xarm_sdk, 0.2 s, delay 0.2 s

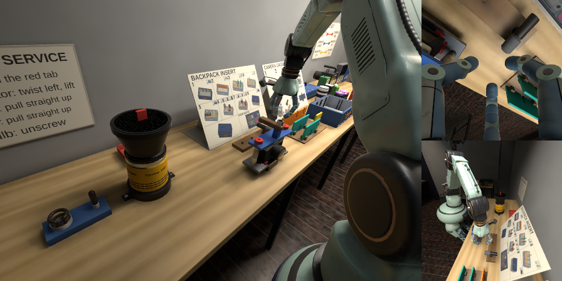R 371 -436 960, 1 1 -100, 14 -99 -1, 42, tips 0 -29 147, 25 14 147, -25 15 147. Base. Camera 35 284 1278, 59 -60 -53, -68 -73 7
arm.set_servo_cartesian([370.6, -435.6, 959.8, -179.3, -0.5, 7.8])
arm.set_gripper_position(250)
arm.move_thumb(0.0, -28.9, 146.8)
arm.move_index(25.0, 14.3, 146.7)
arm.move_middle(-24.9, 14.8, 146.6)
base.move(0.0, 0.0, 0.0)

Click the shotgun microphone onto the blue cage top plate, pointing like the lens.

arm.set_servo_cartesian([390.3, -454.9, 933.6, -180.0, -0.6, 50.5])
arm.move_thumb(0.0, -28.4, 146.8)
arm.move_index(24.6, 14.8, 146.6)
arm.move_middle(-24.1, 14.2, 146.5)
